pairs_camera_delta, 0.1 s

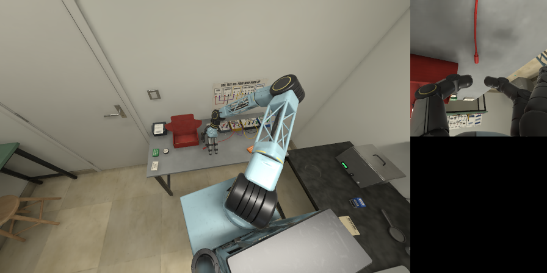R -2 60 1140, -37 78 51, 50 63 -60, 22, tips 0 -24 158, 30 124 157, 0 21 160, -30 124 157. Camera 1026, 0 -60 -80

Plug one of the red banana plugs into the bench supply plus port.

position x=-3 y=+13 z=+12 rotation rx=-1.2 ry=-1.1 rz=+1.3 grip=+1 thumb thumb_x=+0 thumb_y=+0 thumb_z=+0 index index_x=+0 index_y=+0 index_z=+0 middle middle_x=+0 middle_y=+0 middle_z=+0 ring ring_x=+0 ring_y=+0 ring_z=+0
